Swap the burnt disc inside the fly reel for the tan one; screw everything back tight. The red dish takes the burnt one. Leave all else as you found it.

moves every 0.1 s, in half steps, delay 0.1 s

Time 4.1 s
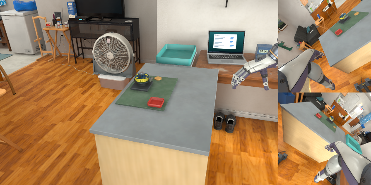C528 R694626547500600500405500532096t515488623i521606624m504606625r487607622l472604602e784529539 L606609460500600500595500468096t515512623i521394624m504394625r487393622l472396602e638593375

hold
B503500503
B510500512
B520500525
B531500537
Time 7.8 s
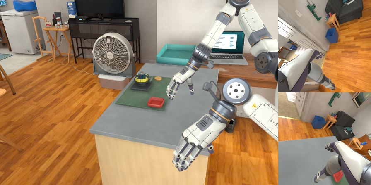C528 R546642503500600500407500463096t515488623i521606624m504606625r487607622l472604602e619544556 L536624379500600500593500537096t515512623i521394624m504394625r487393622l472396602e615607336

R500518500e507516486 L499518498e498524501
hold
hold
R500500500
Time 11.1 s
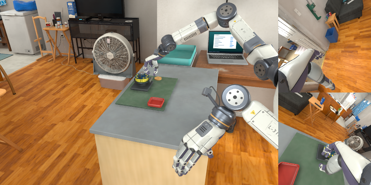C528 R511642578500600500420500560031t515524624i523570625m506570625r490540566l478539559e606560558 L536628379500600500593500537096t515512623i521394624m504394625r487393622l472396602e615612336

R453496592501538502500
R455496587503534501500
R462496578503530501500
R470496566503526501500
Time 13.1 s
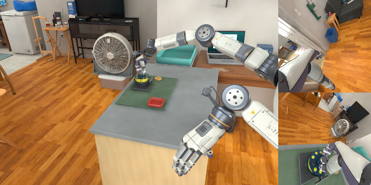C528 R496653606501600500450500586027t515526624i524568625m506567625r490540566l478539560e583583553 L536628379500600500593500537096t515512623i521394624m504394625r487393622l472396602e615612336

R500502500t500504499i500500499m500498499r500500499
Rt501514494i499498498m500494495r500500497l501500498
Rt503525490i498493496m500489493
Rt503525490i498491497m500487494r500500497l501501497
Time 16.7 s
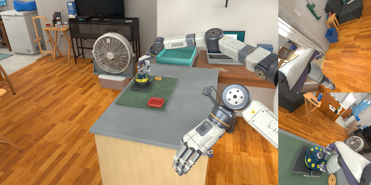C528 R501653608500600501417500556031t514525624i524573626m506569625r490540565l479539558e598592567 L536628380500600500593500537096t515512623i521394624m504394625r487393622l472396602e615612336

R468500453i500494499
R469500479i499496499
R468500512i500499500m501495499
R487502541
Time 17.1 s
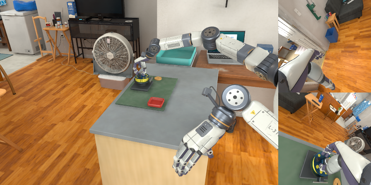C528 R494653602501600501417500556030t515525624i524569625m506570625r490540566l479539559e592589562 L536628379500600500593500537096t515512623i521394624m504394625r487393622l472396602e615612336

R518504557l500500501
R543500549m500501500
R550502524t492506499m500501500
R537504495t495506499e563524545
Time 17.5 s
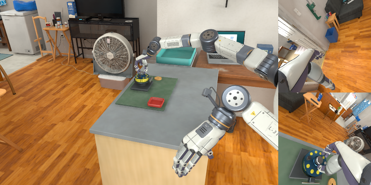C528 R498653611501600501417500556032t516522625i524569626m506569625r490540566l479539560e591592562 L536628379500600500593500537096t515512623i521394624m504394625r487393622l472396602e615612336

R507502471t499502500e532520523
R481498456e499496498
R469498448t501500500
R469500454i500494499
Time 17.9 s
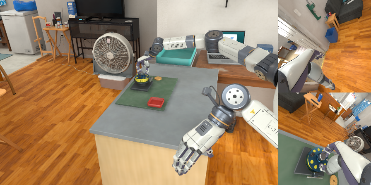C528 R499653605500600501417500556033t514525624i524573626m506572626r490540566l479539560e598594567 L536628380500600500593500537096t515512623i521394624m504394625r487393622l472396602e615612336

R469500483m500495499
R469500518m500494499
R491502545m500498500
R523502558
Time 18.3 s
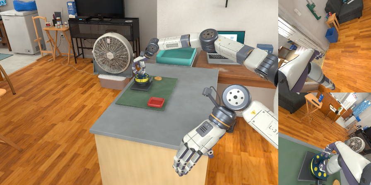C528 R493653604501600501417500556029t515525624i524569625m506569625r490540566l479539560e589591561 L536628379500600500593500537096t515512623i521394624m504394625r487393622l472396602e615612336

R544500542m500501500
R551504517t493507499e570530550
R528504484e558530538
R495500463t500501500
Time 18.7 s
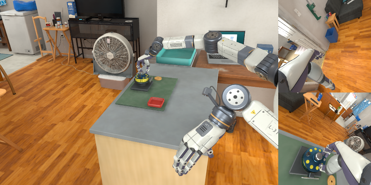C528 R501654610500600500417500556030t515524624i524569625m506569625r490540566l479539560e596595566 L536628380500600500593500537096t515512623i521394624m504394625r487393622l472396602e615612336

R472498451500500500500
R468498446
R469500470i500495499
R467502505i500499500m500494499
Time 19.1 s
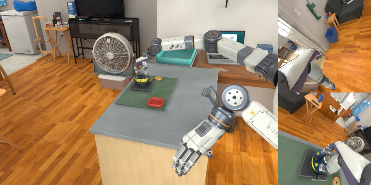C528 R496653601500600500417500556032t515524624i524569625m506573626r490540566l479539560e596594566 L536628379500600500593500537096t515512623i521394624m504394625r487393622l472396602e615612336

R481502537
R511502556i500501500m500499500
R539500550m500501500
R555502526t494505499m500501500
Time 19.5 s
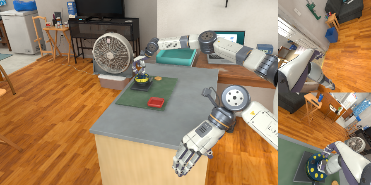C528 R495653608500600500417500556036t522517625i524569625m506568625r490540566l479539560e589593561 L536628379500600500593500537096t515512623i521394624m504394625r487393622l472396602e615612336

R538504492t494508499e565532544
R503502466t499502500
R476498454
R465498445i500496500
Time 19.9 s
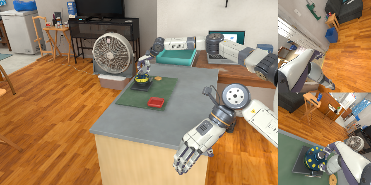C528 R500654607500600500417500556032t514525624i524574626m506569625r490540566l479539560e599598568 L536627380500600500593500537096t515512623i521394624m504394625r487393622l472396602e615612336

R469500463i500494499
R469502498i500498500m500495499
R477500532
R505502552i500501500m500499500
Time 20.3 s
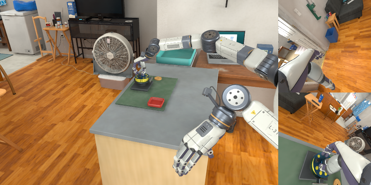C528 R493653603500600500417500556029t515525624i524568625m506570625r490540566l479539560e592593563 L536628379500600500593500537096t515512623i521394624m504394625r487393622l472396602e615612336

R534500553
R549500533
R545504504t493508499
R515504474t498503499
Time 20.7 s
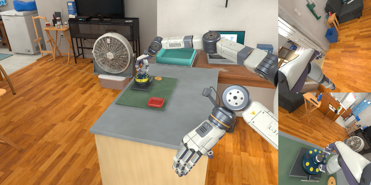C528 R500653610500600500417500556031t515523625i524569625m506569625r490540566l479539560e594595565 L536628379500600500593500537096t515512623i521394624m504394625r487393622l472396602e615612336

R485500454t500501500
R469498448t501499500
R468498453i500493499
R484500487
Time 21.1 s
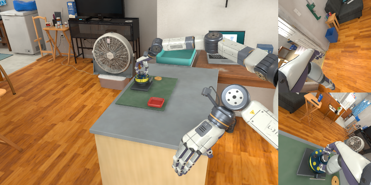C528 R497654603500600501417500556033t515525624i524571625m506574626r490540566l479539560e598596567 L536628379500600500593500537096t515512623i521394624m504394625r487393622l472396602e615612336

R501500528i500499500m500495499
R506500534m500497499
hold
R498500501m500501500
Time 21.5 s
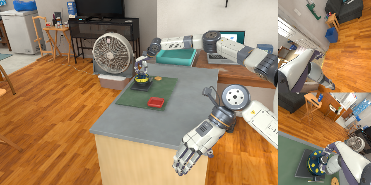C528 R497654606500600500417500556029t515524624i524569625m506568625r490540566l479539560e594594565 L536628380500600500593500537096t515512623i521394624m504394625r487393622l472396602e615612336

hold
hold
R481500495
R468500492
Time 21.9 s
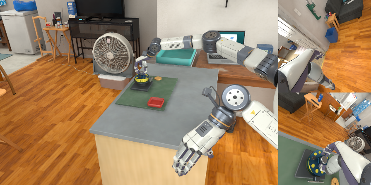C528 R496654606500600500417500556030t515524624i524569625m506569625r490540566l479539560e594594565 L536628379500600500593500537096t515512623i521394624m504394625r487393622l472396602e615612336

R489500514
R525500543t500503500
R550502539t498505499
R556504513t492507499
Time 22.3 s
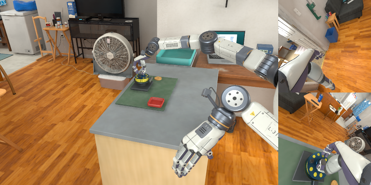C528 R496653609500600500417500556036t521518625i524569625m506569625r490540566l479539560e590594562 L536628379500600500593500537096t515512623i521394624m504394625r487393622l472396602e615612336

R523504477
R486500458t500501500
R469498448t500499500i500498500
R467498449t501499500i500494499
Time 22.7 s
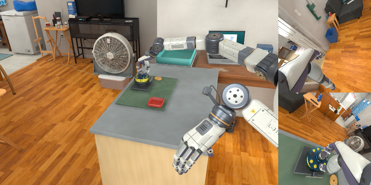C528 R499654606500600500417500556032t515525624i524574626m506570625r490540566l479539560e599597568 L536628380500600500593500537096t515512623i521394624m504394625r487393622l472396602e615612336

R483498486i500496499m501496499
R501500528i500499500m500495499
R506500534500498500500
R502500514500496500500t500504500i500497500m500499499
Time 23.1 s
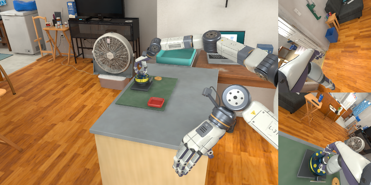C528 R496653605500600500417500556030t515525624i524569625m506570625r490540566l479539560e594594565 L536628379500600500593500537096t515512623i521394624m504394625r487393622l472396602e615612336

R498498501500492500500i500495500m500501500
R499498498500488500500i500495500
R499496498500480500500t500501500i500501500m500499500
R500498500500470500500t500505498i500500499m500497499r500500499l500500499
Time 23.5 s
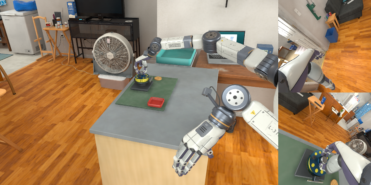C528 R496653605500600500413500549025t515527624i524564625m506570625r490540566l479539560e594594565 L536628379500600500593500537096t515512623i521394624m504394625r487393622l472396602e615612336

R501500502500464500500t501509498i499498499m500495499r500500497l501500497
R499498503500464500500t501512497i499495499m500495499
R498494501500476500500m500496499r500500497l501501497
R498492501t498512497i500496499m500496499r500500497l501501497
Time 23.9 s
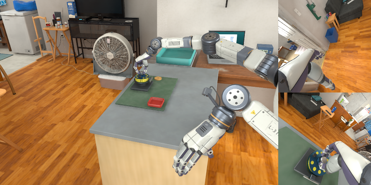C528 R497653605501600500404500527021t518529624i523563625m506566624r491540563l479539557e593596564 L536628379500600500593500537096t515512623i521394624m504394625r487393622l472396602e615612336

hold
Rr500500497l500500498
Rr499500497l500500498
Rl500500498
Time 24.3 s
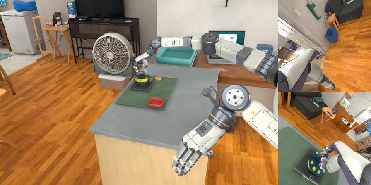C528 R497652605500600500403500525020t517529624i524562624m506566625r491540560l479540554e592596564 L536628379500600500593500537096t515512623i521394624m504394625r487393622l472396602e615612336

R498496501t499512497i499496499m500494498r500501498l500501498
R499482498r500501498
R502466495t500512497l500501499
R517468479500502500500
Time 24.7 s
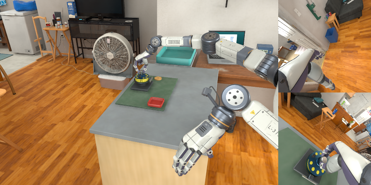C528 R496649605500600500403500525020t516530624i523562624m507566625r490541557l479541552e593595564 L536628379500600500593500537096t515512623i521394624m504394625r487393622l472396602e615612336

R532478464500504500500r500501499l500501499
R543490449500506500500
R552504434500506500500e569614529
R557520425500508500500r499502499e565610515
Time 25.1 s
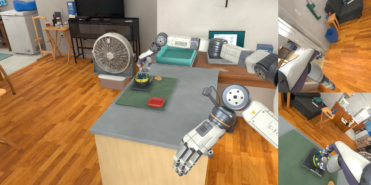C528 R504646596500600500404500528020t516530624i523562624m507566625r490542556l478542551e604604571 L536628380500600500593500537096t515512623i521394624m504394625r487393622l472396602e615612336

R563538429500510500500e562592508
R556556434500510500500
R544578450499508498500
R531592465499506498500
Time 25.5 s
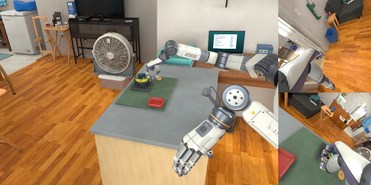C528 R516655581499600501406499535020t516530624i523562624m507566625r490543556l478542551e618625573 L536628379500600500593500537096t515512623i521394624m504394625r487393622l472396602e615612336

R517596479499506498500
R509582490499506498500
R503558497
R500534500t502512497m499493498
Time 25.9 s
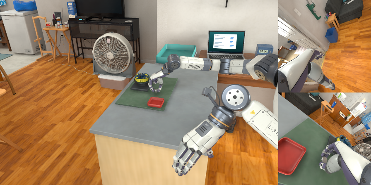C528 R519673577500600500408500539020t516530624i523562624m507566625r490543556l478542551e624634572 L536628379500600500593500537096t515512623i521394624m504394625r487393622l472396602e615612336

hold
hold
Rt501509497i500497499m500495498
Rt500503499i500499500m500498499
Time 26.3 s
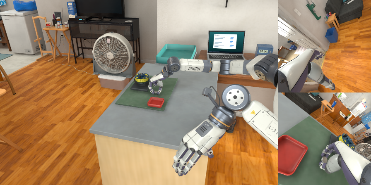C528 R519676577500600500408500539019t517530624i523563625m506566625r490543556l478542551e624635571 L536628379500600500593500537096t515512623i521394624m504394625r487393622l472396602e615612336

R502500499t500499500i500501500m500501500
Rt499497500i500503500m500503500
R500500500t500495500i500505500m500505500
Rt499493500i500508500m500506500r500499502l500500502
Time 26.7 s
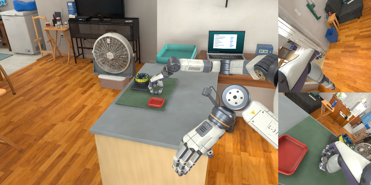C528 R519676577500600500408500539024t517528624i524564625m506568625r490543556l478542551e624635571 L536628379500600500593500537096t515512623i521394624m504394625r487393622l472396602e615612336

Rm500503500r500498506l500499504
R500498500t499497500r500498504l501497505
R500480500r500499507l501498505e500488504
R501456502t499496500i500504500m500503500r500499505l500500503
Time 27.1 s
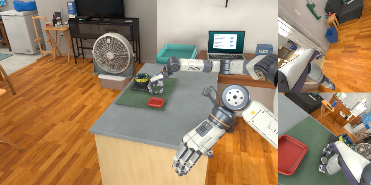C528 R519676577500600500408500539035t516522624i524572625m506572625r490541560l478540555e624635571 L536628379500600500593500537096t515512623i521394624m504394625r487393622l472396602e615612336

R496426506500502500500m500504500r500499505l500500503
R489408514r500500502
R475400528500502500500r500500501
R462406547500504500500t500499500l501500501
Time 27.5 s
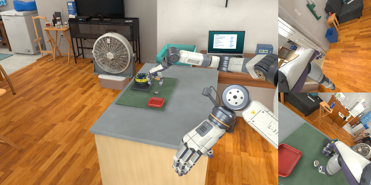C528 R517659580500600500408500540043t515518624i524575625m506576625r490540566l478539559e622630573 L536628379500600500593500537096t515512623i521394624m504394625r487393622l472396602e615612336

R449426564
R439448575500502500500
R438472577500502500500
R441488576500504500500
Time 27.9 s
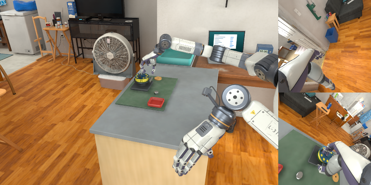C528 R506645593501600499409501542043t515518624i524575625m506576625r490540566l479539559e610615573 L536628379500600500593500537096t515512623i521394624m504394625r487393622l472396602e615612336

R452504565503504501500
R465518546
R479528527
R490520513501502502500
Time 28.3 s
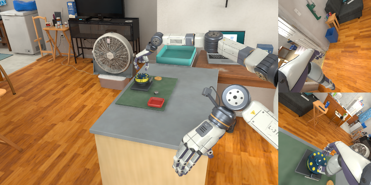C528 R497646605501600500410501543043t515518624i524575625m506576625r490540566l479539559e597594566 L536628379500600500593500537096t515512623i521394624m504394625r487393622l472396602e615612336

hold
hold
hold
hold
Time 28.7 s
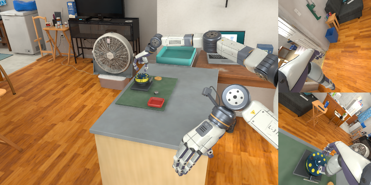C528 R496648606500600500410500544043t515518624i524575625m506576625r490540566l479539559e594594565 L536628379500600500593500537096t515512623i521394624m504394625r487393622l472396602e615612336

hold
hold
R502502499
hold
hold
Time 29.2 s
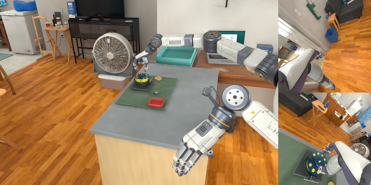C528 R497648606500600500410500544043t515518624i524575625m506576625r490540566l479539559e595594565 L536628379500600500593500537096t515512623i521394624m504394625r487393622l472396602e615612336

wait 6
R500498500
hold
hold
hold
R501520502
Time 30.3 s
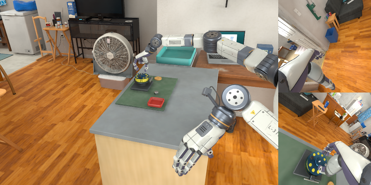C528 R497648606500600500410500544043t515518624i524575625m506576625r490540566l479539559e595594565 L536628379500600500593500537096t515512623i521394624m504394625r487393622l472396602e615612336

R503538503
R503544503
R500534500t500505500i500495500m500495500
R499518498i500491500m500490500
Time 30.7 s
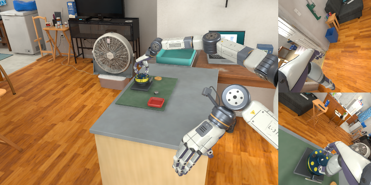C528 R497655606500600500410500544043t515518624i524575625m506576625r490540566l479539559e595596565 L536628379500600500593500537096t515512623i521394624m504394625r487393622l472396602e615612336

R499506498i500497500m500494500
R500502500500498500500t500504500i500497500m500495500
R500502500500496500500i500502500m500501500
R500502500500496500500t500504500
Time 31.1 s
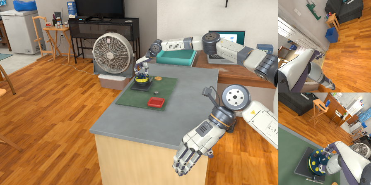C528 R497657606500600500410500543032t515522624i524570625m506570625r490540566l479539559e594596565 L536628379500600500593500537096t515512623i521394624m504394625r487393622l472396602e615612336

Rt499500500m500499500
Rt500507499i500497500m500495499r500500499l500500499
Rt501514497i499493499m500491497r500500497l500500497
R499500503t501519495i499491498m500489496
R501488502r500500497
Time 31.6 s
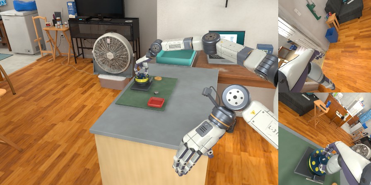C528 R497657606500600500409500542030t515524624i524569625m506569625r490540565l479540558e594596565 L536628379500600500593500537096t515512623i521394624m504394625r487393622l472396602e615612336

R500472500t501519495i499491498m500489497r500500497l501501498
R500456500l501501498
R500446500r500500497l501501498
R499442498r500500497l500500498
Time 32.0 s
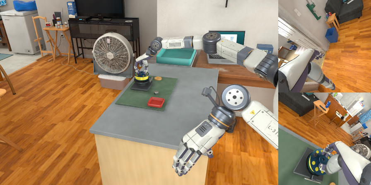C528 R497652606500600500409500542029t516525624i524568625m506568625r490540561l479540555e595595565 L536628379500600500593500537096t515512623i521394624m504394625r487393622l472396602e615612336

R499444494
R496454480r500501497l500500498
R494466461
R489492435e511508510
